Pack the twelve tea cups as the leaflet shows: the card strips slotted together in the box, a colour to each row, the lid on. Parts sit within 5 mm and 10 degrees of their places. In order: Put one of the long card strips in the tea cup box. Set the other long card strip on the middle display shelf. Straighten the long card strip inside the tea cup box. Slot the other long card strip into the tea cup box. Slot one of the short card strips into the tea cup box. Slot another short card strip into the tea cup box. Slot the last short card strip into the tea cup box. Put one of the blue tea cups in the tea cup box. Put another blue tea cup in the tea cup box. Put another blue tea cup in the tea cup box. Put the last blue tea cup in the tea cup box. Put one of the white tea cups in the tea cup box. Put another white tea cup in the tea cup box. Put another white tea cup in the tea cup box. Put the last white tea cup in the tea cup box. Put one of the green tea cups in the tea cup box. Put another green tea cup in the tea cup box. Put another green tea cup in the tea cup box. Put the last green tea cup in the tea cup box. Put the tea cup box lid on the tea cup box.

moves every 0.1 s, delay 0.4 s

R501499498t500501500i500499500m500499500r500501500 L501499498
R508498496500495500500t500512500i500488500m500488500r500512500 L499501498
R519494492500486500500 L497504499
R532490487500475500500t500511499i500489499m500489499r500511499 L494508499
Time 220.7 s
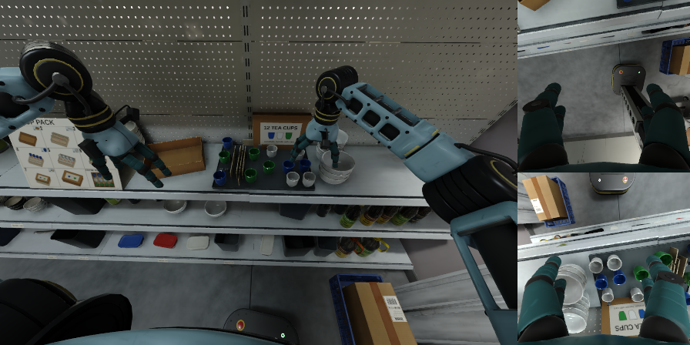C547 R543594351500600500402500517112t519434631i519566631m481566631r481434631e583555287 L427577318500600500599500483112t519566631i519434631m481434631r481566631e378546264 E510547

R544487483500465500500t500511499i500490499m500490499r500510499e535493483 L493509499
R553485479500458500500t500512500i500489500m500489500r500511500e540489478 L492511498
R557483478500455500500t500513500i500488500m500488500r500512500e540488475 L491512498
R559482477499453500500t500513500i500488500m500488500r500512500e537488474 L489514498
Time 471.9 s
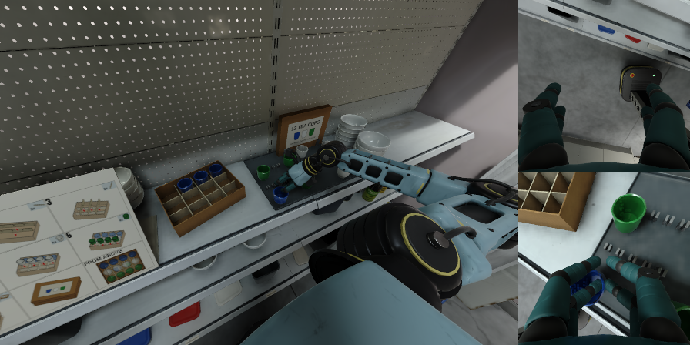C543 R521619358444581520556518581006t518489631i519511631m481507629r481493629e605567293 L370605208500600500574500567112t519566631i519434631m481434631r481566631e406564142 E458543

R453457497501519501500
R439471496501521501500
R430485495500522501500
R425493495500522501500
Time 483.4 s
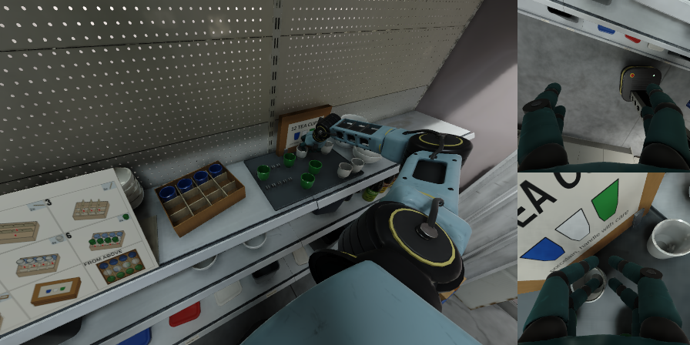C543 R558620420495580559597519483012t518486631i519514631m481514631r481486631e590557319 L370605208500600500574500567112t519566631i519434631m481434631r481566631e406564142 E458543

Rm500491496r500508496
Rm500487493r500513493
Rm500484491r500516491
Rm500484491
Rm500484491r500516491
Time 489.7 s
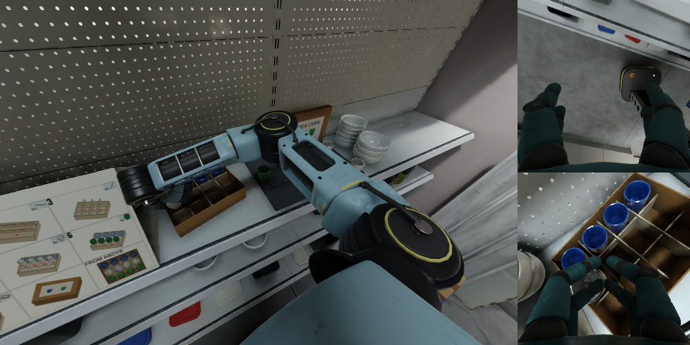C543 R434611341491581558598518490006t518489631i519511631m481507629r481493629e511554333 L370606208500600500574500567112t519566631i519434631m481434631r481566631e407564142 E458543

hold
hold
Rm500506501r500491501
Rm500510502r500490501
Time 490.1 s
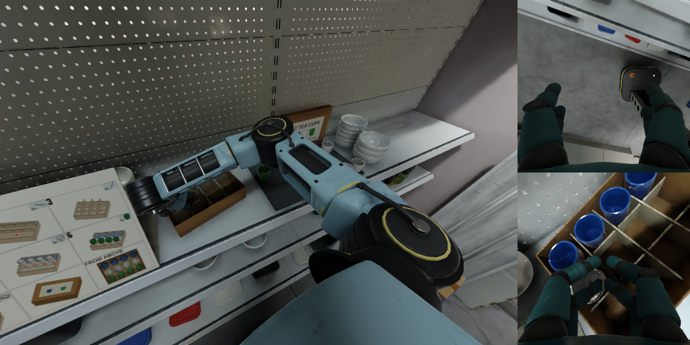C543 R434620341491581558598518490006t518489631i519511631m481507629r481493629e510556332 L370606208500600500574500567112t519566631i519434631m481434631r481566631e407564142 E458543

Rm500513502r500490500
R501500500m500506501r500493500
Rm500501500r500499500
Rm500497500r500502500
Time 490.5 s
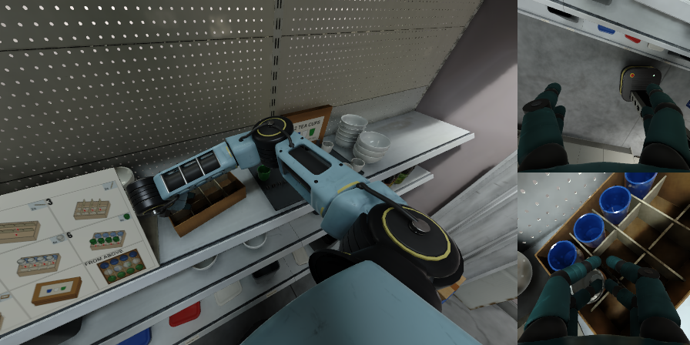C543 R434620341491581558598518490006t518489631i519511631m481507629r481492629e510556332 L370606208500600500574500567112t519566631i519434631m481434631r481566631e407564142 E458543

Rm500494500
Rm500493500r500502500
Rm500493500
hold
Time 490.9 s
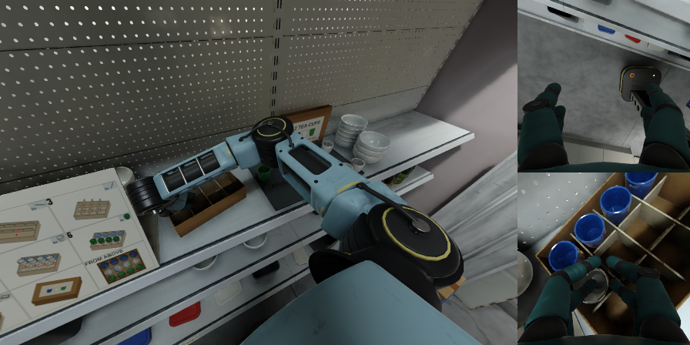C543 R434620341491581558598518490006t518489631i519511631m481514630r481482629e510556332 L370606208500600500574500567112t519566631i519434631m481434631r481566631e407564142 E458543

Rm500501500
Rm500504500
Rm500505499
Rm500503499
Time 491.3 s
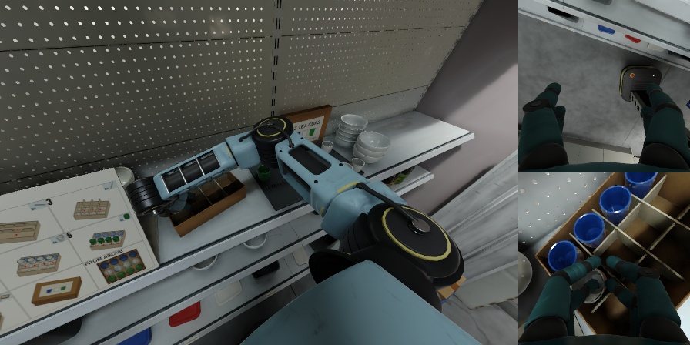C543 R434620341491581558598518490006t518489631i519511631m481508630r481485629e510556332 L370606208500600500574500567112t519566631i519434631m481434631r481566631e407564142 E458543

R502499500m500501500r500501501
R502498500m500500501
R502497500r500501501
Rm500500501
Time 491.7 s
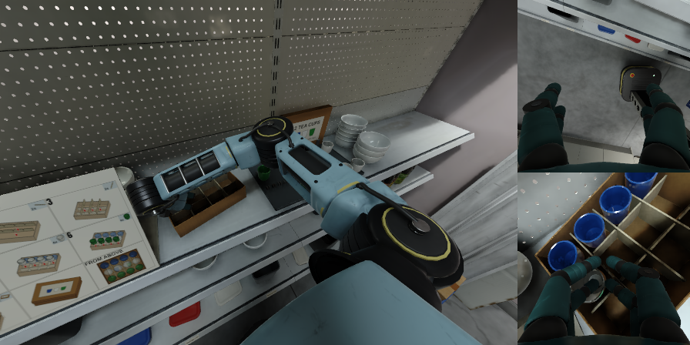C543 R434620341491581558598518490006t518489631i519511631m481510630r481485629e510556332 L370606208500600500574500567112t519566631i519434631m481434631r481566631e407564142 E458543

Rr500500501
hold
R501499500
hold
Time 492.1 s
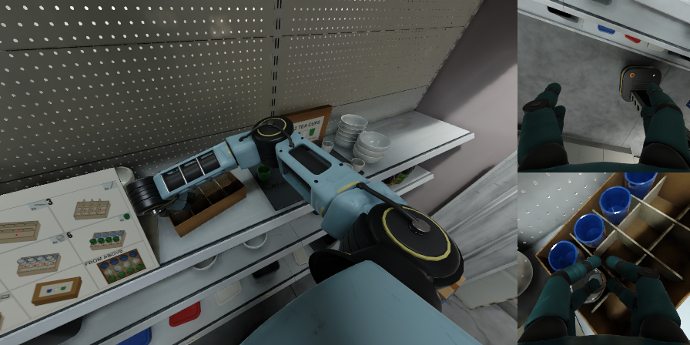C543 R434620341491581558598518490006t518489631i519511631m481511630r481486630e510556332 L370606208500600500574500567112t519566631i519434631m481434631r481566631e407564142 E458543

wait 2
Rm500492497r500508499
Rm500490496r500513495
hold
Rm500492496r500511494
Rm500488493r500516491
Rm500484491
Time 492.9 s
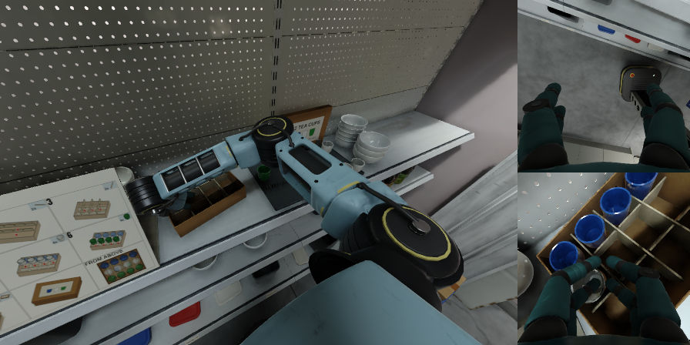C543 R434619341491581558598518490006t518489631i519511631m481508630r481489631e510556332 L370606208500600500574500567112t519566631i519434631m481434631r481566631e407564142 E458543

Rr500516492
Rm500484491
hold
hold
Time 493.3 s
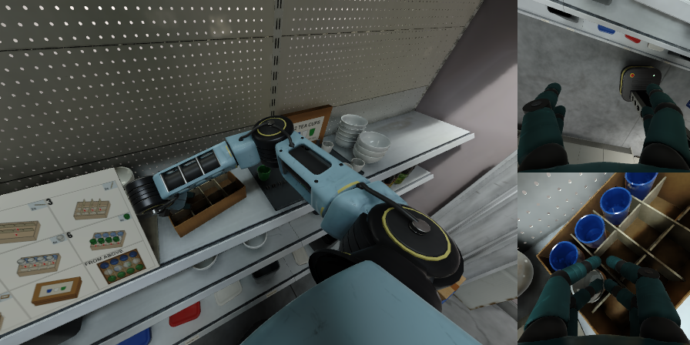C543 R434619341491581558598518490006t518489631i519511631m481506629r481492629e510556332 L370606208500600500574500567112t519566631i519434631m481434631r481566631e407564142 E458543

R502498500
R502496500
R503496500
R504497500
R504500500
R503502500
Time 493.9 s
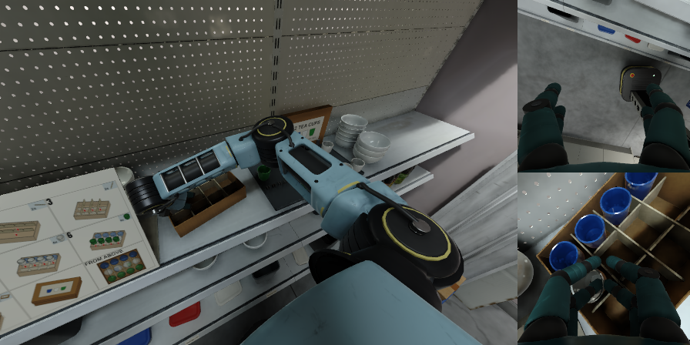C543 R434619341491581558598518490006t518489631i519511631m481506628r481492629e510556332 L370606208500600500574500567112t519566631i519434631m481434631r481566631e407564142 E458543

hold
hold
hold
hold
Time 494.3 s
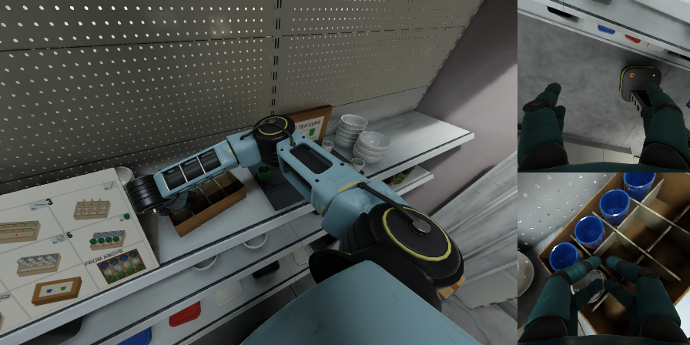C543 R435619341491581558598518490006t518489631i519511631m481506628r481492629e510555333 L370606208500600500574500567112t519566631i519434631m481434631r481566631e407564142 E458543

Rm500508501r500491499
Rm500512502r500493498
Rm500513502r500493498
Rm500506501r500495500
Rm500498501r500499502
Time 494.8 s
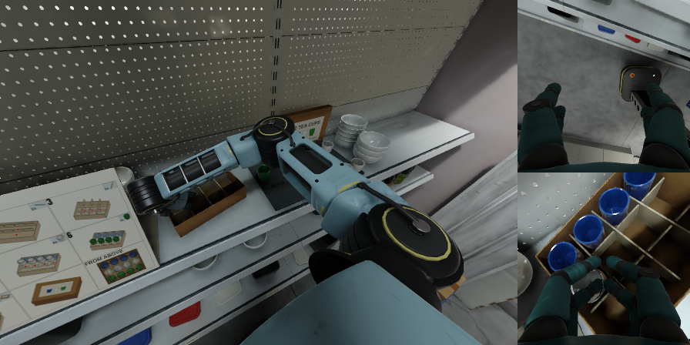C543 R435619341491581558598518490006t518489631i519511631m481506628r481492629e510556333 L370606208500600500574500567112t519566631i519434631m481434631r481566631e407564142 E458543

Rm500492500r500501502
Rm500493500r500502502
Rm500496500
Rm500500501r500501501
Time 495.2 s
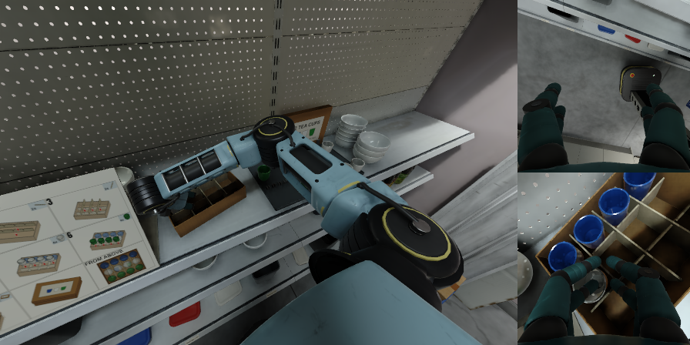C543 R435619341491581558598518490006t518489631i519511631m481516630r481484628e510556333 L370606208500600500574500567112t519566631i519434631m481434631r481566631e407564142 E458543

hold
hold
R501498500t500498500i500502500m500503500
R502488500t500497500i500503500m500503500
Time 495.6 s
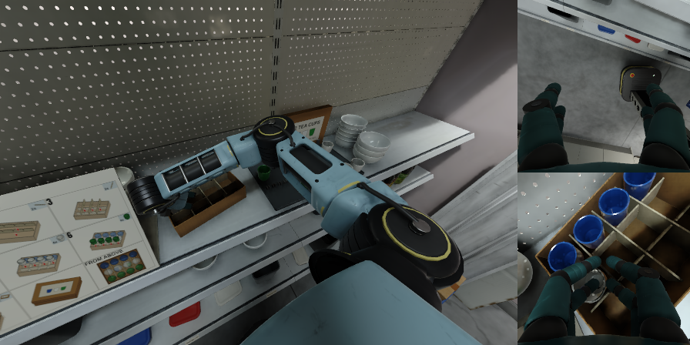C543 R435619341491581558598518490006t518489631i519511631m481510630r481486630e510556333 L370606208500600500574500567112t519566631i519434631m481434631r481566631e407564142 E458543

R502476500i500503500m500503500
R506461502500501500500
R512453506500502500500
R527454514500504500500
R542462522500504500500
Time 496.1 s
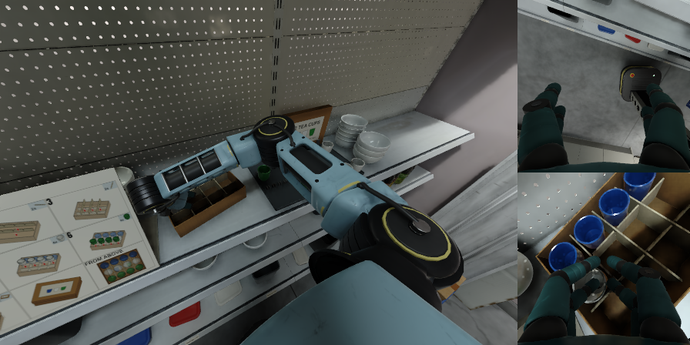C543 R435619341491581558598518490008t518488631i519512631m481512631r481486631e510555333 L370606208500600500574500567112t519566631i519434631m481434631r481566631e407564142 E458543

R555475530500505500500
R562485534500505500500
R566493535500505500500
R567497535500505499500
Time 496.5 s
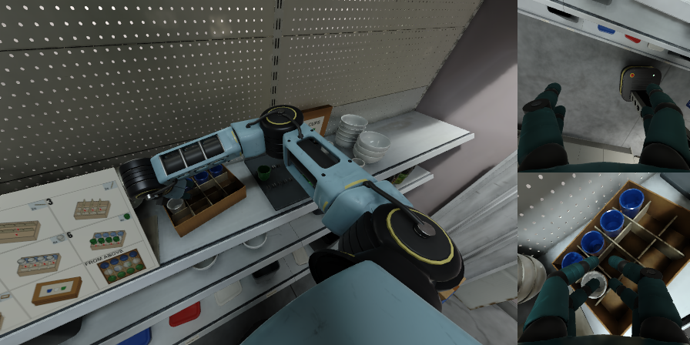C543 R437608342492581558598518489012t518486631i519514631m481514631r481486631e515550334 L370606208500600500574500567112t519566631i519434631m481434631r481566631e407564142 E458543

R567500535500505499500
R567500535500506499500e564503496
R568500535500506499500e563503491
R568500535500506499500
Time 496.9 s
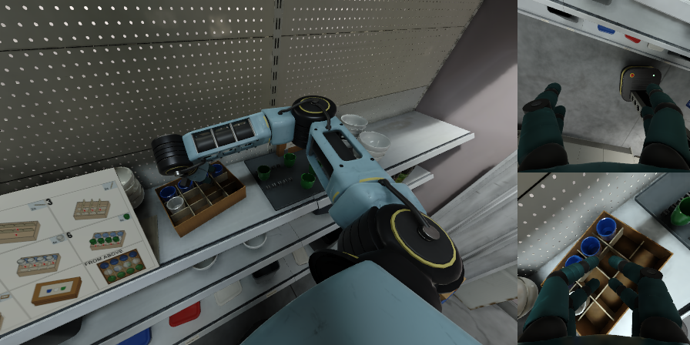C543 R455599353494581559597519484012t518486631i519514631m481514631r481486631e532547339 L370606208500600500574500567112t519566631i519434631m481434631r481566631e407564142 E458543

R567500535500505499500
R567500534500505499500
R566500534500505500500
R566500534501505500500
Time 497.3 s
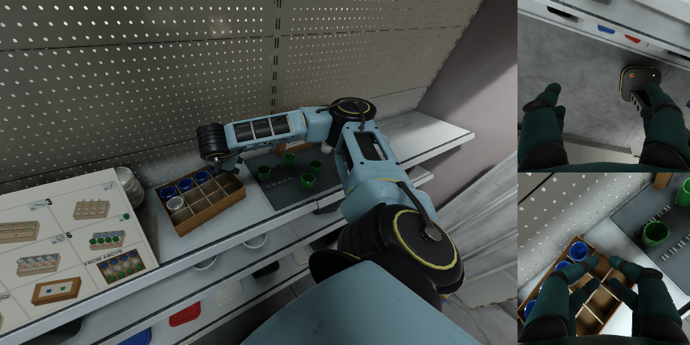C543 R475599364497581559596519479012t518486631i519514631m481514631r481486631e553548338 L370605208500600500574500567112t519566631i519434631m481434631r481566631e407564142 E458543

R566500534501505500500
R567500534500505499500
R567500535500505499500
R566500535500505499500
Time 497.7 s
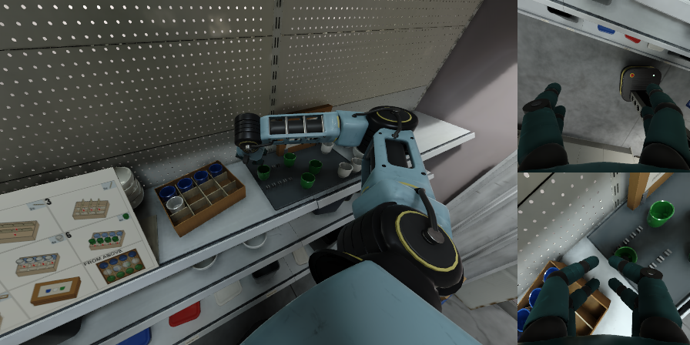C543 R496599375501581559595518474012t518486631i519514631m481514631r481486631e572551333 L370605208500600500574500567112t519566631i519434631m481434631r481566631e407564142 E458543

R566500535501505500500
R566499534501505500500
R567499534501506500500
R567499534501506499500
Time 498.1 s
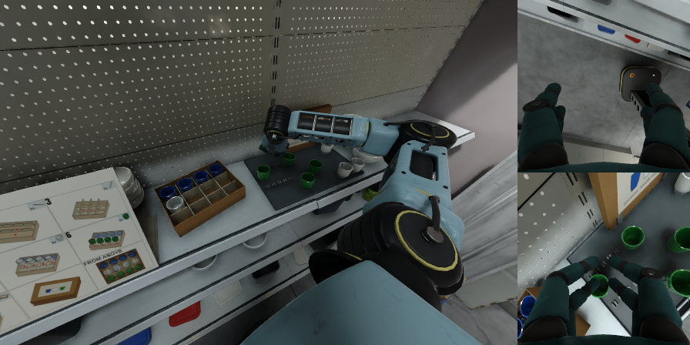C543 R516599386504581558593518469012t518486631i519514631m481514631r481486631e585554324 L370605208500600500574500567112t519566631i519434631m481434631r481566631e407564142 E458543

R566500534501505499500
R566499534500505499500e506505492 Le500500501
R565499534500505500500
R565499534501505500500
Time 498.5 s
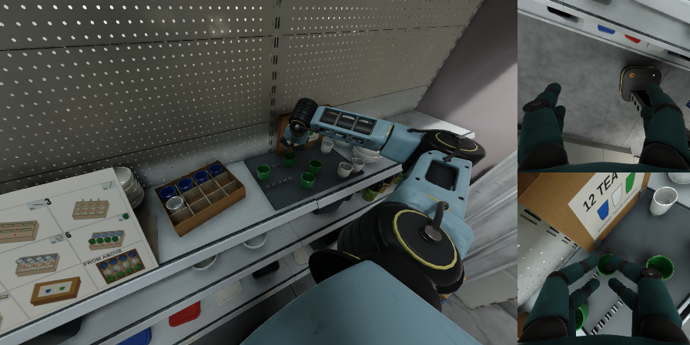C543 R534599396506581558592519465012t518486631i519514631m481514631r481486631e592556317 L370605208500600500574500567112t519566631i519434631m481434631r481566631e406564142 E458543

R565500533501505500500
R565500533501505499500
R564502533501505499500
R561507532501505499500
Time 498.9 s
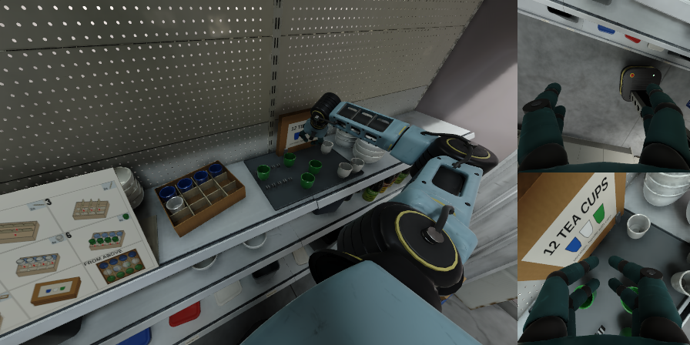C543 R555599408510581558590518460012t518486631i519514631m481514631r481486631e594558314 L370605208500600500574500567112t519566631i519434631m481434631r481566631e406564142 E458543

R549517526501504500500
R536526519501503500500
R521529510
R510526504
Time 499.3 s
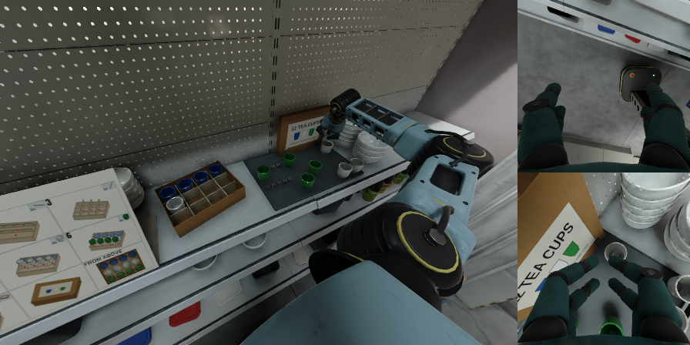C543 R578600420513581557587518454012t518486631i519514631m481514631r481486631e593557315 L370606208500600500574500567112t519566631i519434631m481434631r481566631e406564142 E458543

R503517501501501499500
hold
R500503499
hold
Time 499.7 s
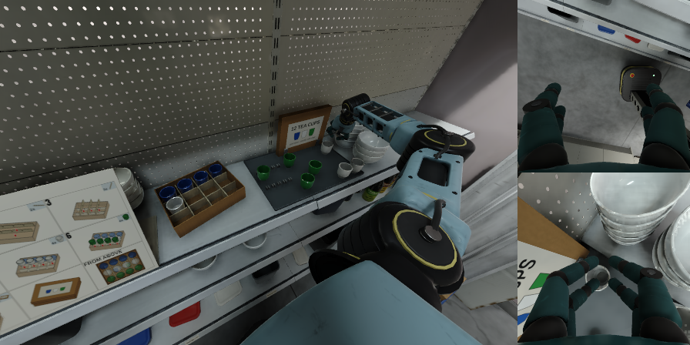C543 R591607427515581556585518451012t518486631i519514631m481514631r481486631e589556320 L370605208500600500574500567112t519566631i519434631m481434631r481566631e406564142 E458543

hold
hold
hold
hold
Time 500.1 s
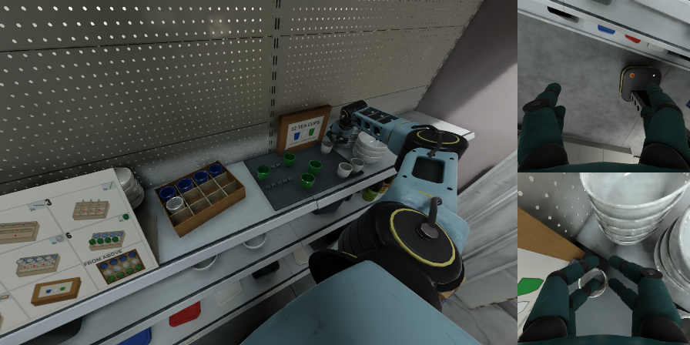C543 R592612428516581557585518451012t518486631i519514631m481514631r481486631e588556321 L370606208500600500574500567112t519566631i519434631m481434631r481566631e406564142 E458543

R499499498
R498498498
R498498498
hold
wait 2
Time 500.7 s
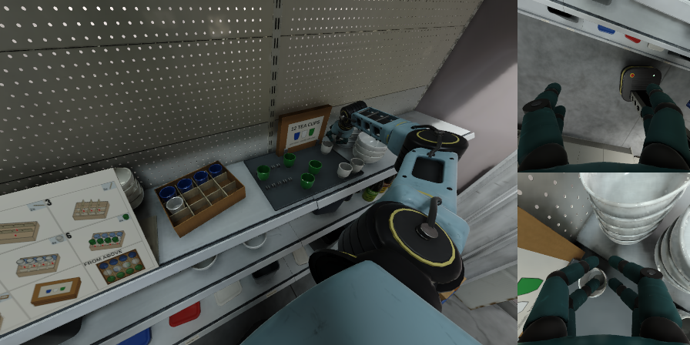C543 R592612428516581557585518451012t518486631i519514631m481514631r481486631e588556321 L370606208500600500574500567112t519566631i519434631m481434631r481566631e406564142 E458543

R500510499
R499519499
R499524500
R499521500
R500514499
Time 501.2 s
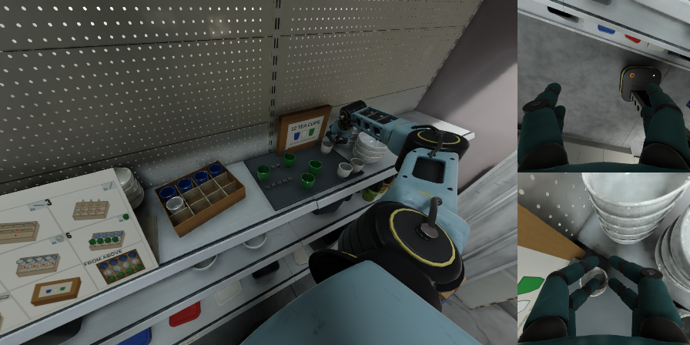C543 R592612428516581557585518451012t518486631i519514631m481514631r481486631e588556320 L370606208500600500574500567112t519566631i519434631m481434631r481566631e406564142 E458543

R500507499
hold
hold
hold
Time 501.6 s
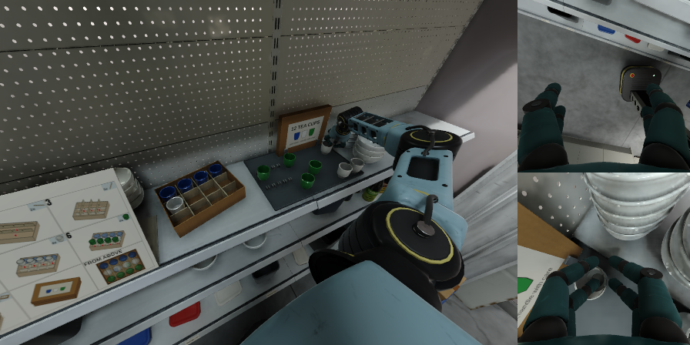C543 R591618428516581557585518451012t518486631i519514631m481514631r481486631e587557322 L370606208500600500574500567112t519566631i519434631m481434631r481566631e406564142 E458543

Rt500503500i500497500m500492499r500509498
Rm500487495r500513496
hold
Rm500490495r500509496
Rm500485492r500513494
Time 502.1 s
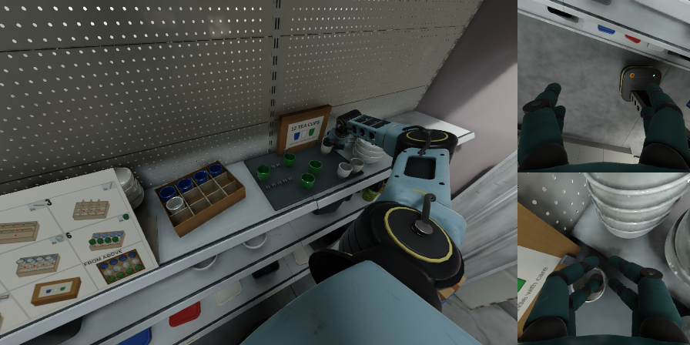C543 R591620428516581557585518451012t518486631i519514631m481514631r481486631e586557322 L370606208500600500574500567112t519566631i519434631m481434631r481566631e406564142 E458543

Rm500484491r500516492
Rr500516491
hold
Rr500516491
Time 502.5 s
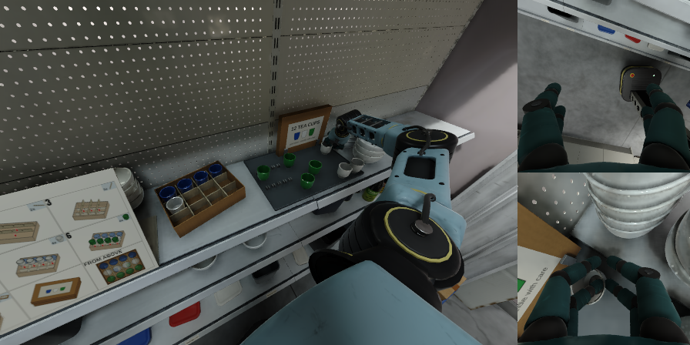C543 R591620428516581557585518451007t518489631i519512631m481508630r481493629e586557322 L370605208500600500574500567112t519566631i519434631m481434631r481566631e406564142 E458543

hold
hold
R500490498
R500480498
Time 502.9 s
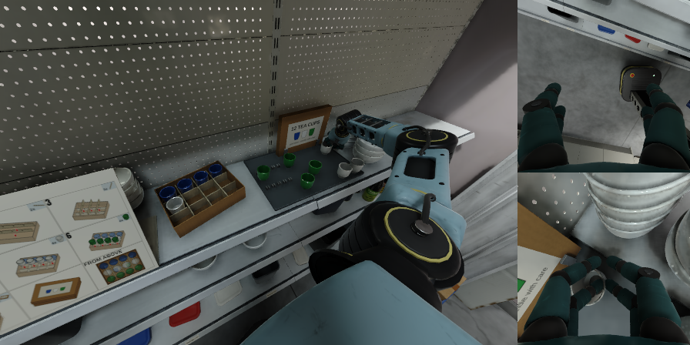C543 R591620428516581557585518451006t518489631i519511631m481508629r481494629e586557322 L370605208500600500574500567112t519566631i519434631m481434631r481566631e406564142 E458543

R500466498
R497455497
R488448492500498500500
R476446486501496500500
R462456478501495500500e512503486
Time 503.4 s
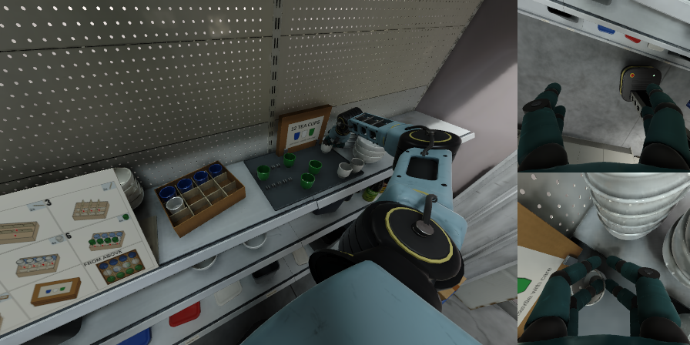C543 R591617428516581557585518451006t518489631i519511631m481508629r481494629e587557322 L370605208500600500574500567112t519566631i519434631m481434631r481566631e406564142 E458543

R450469472501495500500e511506485
R442483468500495500500
R437492466500495500500
R436497465499495501500
